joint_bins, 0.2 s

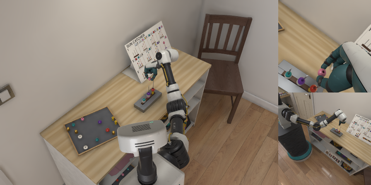R joints 63 53 62 60 -97 -25, 534 -578 993, -3 14 -99, 98 19 0, 7, tips 15 31 124, 16 61 125, 7 45 63, -10 42 56, -22 42 51. Torso joints 257. Base. Camera -227 303 2063, 48 -50 -72, -72 -70 0

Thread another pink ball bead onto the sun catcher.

139 130 114 119 129 122 0 128 128 128 128 128 128 128 128 128 128 128 128 128 128 128 128 128 128 128
